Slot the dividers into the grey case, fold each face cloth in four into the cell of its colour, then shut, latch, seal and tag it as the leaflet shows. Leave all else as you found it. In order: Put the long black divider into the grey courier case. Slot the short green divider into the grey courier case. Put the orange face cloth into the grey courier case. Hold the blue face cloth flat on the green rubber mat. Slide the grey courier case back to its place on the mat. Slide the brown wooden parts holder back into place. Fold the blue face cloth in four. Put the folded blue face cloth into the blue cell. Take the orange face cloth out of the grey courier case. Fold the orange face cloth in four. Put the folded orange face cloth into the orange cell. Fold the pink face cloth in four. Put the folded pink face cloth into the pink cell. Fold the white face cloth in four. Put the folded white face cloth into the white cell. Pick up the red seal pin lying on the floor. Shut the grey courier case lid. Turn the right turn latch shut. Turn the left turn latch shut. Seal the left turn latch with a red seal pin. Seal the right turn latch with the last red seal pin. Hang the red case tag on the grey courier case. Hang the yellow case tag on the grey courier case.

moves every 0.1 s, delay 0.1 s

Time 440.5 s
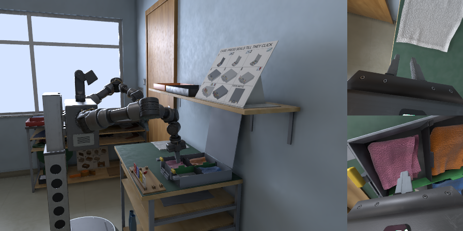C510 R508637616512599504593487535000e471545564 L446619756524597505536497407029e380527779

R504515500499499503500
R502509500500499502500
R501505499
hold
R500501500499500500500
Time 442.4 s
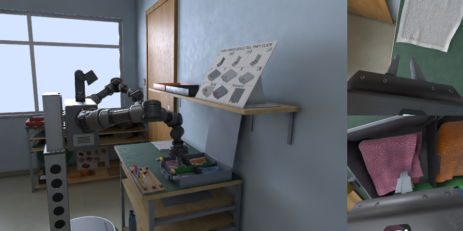C510 R510643616507600502593493537000e473549568 L446619756524597505536497407029e380527779

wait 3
R501501500
hold
R501501501
R502500502
R503500503
R503501503
R503501504
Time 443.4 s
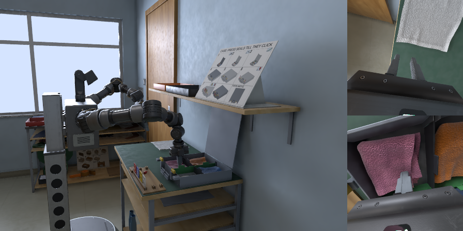C510 R511643617507600502593493537000e474549570 L446619756524597505536497407029e380527779

R503501504
R504500504
R504500504
R504501504
R503501504
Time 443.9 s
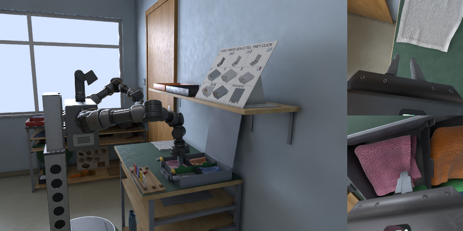C510 R513643619507600502593493537000e474549572 L446619756524597505536497407029e380527779

R503500504
R504500504
R504501503
R503501503
R502500502
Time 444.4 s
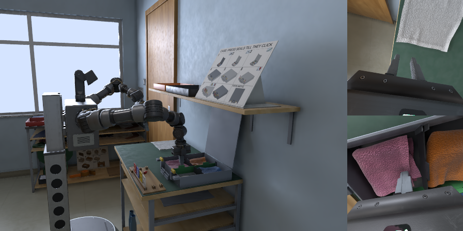C510 R514643621507600502593493537000e475550575 L446619756524597505536497407029e380527779

R501500502
R501501501
hold
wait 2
R500498500501500499520
R499494500
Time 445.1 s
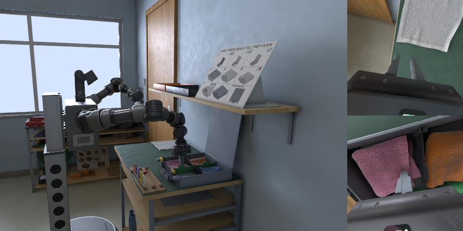C510 R514643621507600502593493537000e475550575 L446619756524597505536497407029e380527779

R497488500502500497500
R495483499502501496500
R492479499502502494500
R489477500502502494500
R485478501502503495500
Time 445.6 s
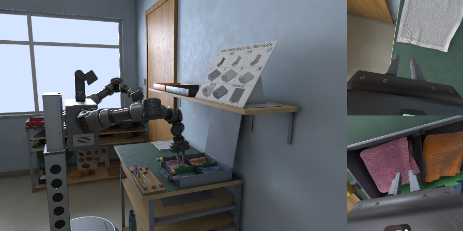C510 R513637621513599505592486536020e473546569 L446619756524597505536497407029e380527779

R482480503502505495500
R481482503501506495500
R480483504501505496500
R482484503501505496500
R484486503501504497500
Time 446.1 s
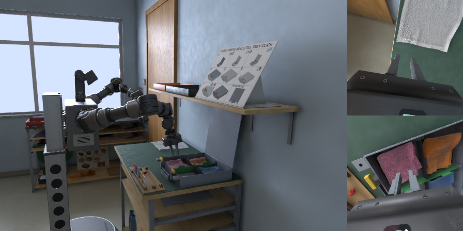C510 R503626622523597507593477528020e469540563 L446619756524597505536497407029e380527779

R489490502501503498500
R493494501501502499500
hold
R499499500
hold
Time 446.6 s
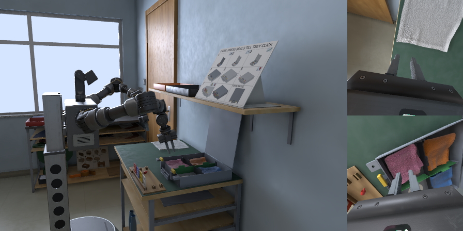C510 R498622623527596507593472522020e468537561 L446619756524597505536497407029e380527779

hold
R501502500500500500530
R502504500499499501500
R505507499499498502500
R508509499499497503500
R512512499499496503500
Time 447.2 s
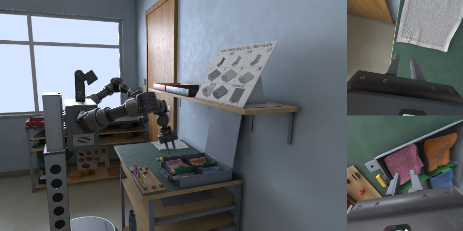C510 R499623623525597507594474524035e469538562 L446619756524597505536497407029e380527779

R513514499498495504500
R513515498498495505500
R514515499498495505500
R514515499499495505500
R513514499498495506500
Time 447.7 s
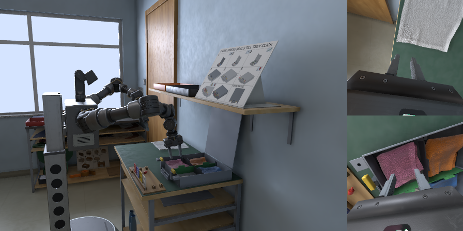C510 R507631622516599505593483533050e472544567 L446619756524597505536497407029e380527779

R511514498496497509500
R509513499495499512500
R508512499495500513500
R507511499495500512500
R505511500496500509500
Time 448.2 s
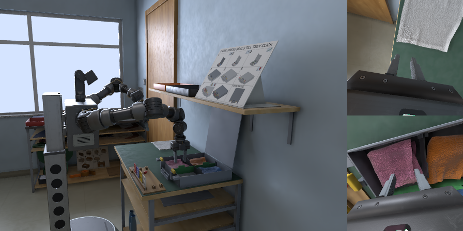C510 R512638622499600499593501537050e475547578 L446619756524597505536497407029e380527779

R503511500498500506500
R502509500
R501506500
R500503500499500500500
hold
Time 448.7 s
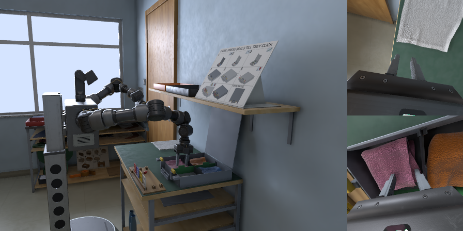C510 R513643622489599496592512537050e477551588 L446619756524597505536497407029e380527779

hold
hold
hold
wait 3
R500501500
hold
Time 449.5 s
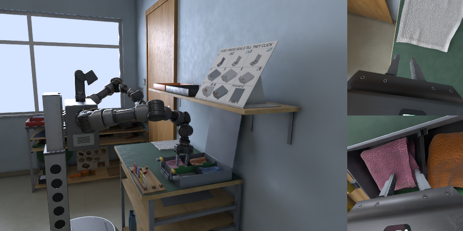C510 R513643622489599495592512537050e477551588 L446619756524597505536497407029e380527779

R500502500
hold
R499501500
R499501500
hold
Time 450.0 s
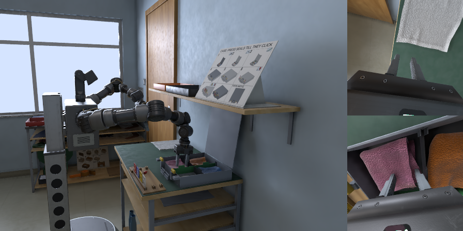C510 R513644622489599495592512537050e477552588 L446619756524597505536497407029e380527779

R500502500
R500501500
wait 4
R500501499
R500501498
R501501497
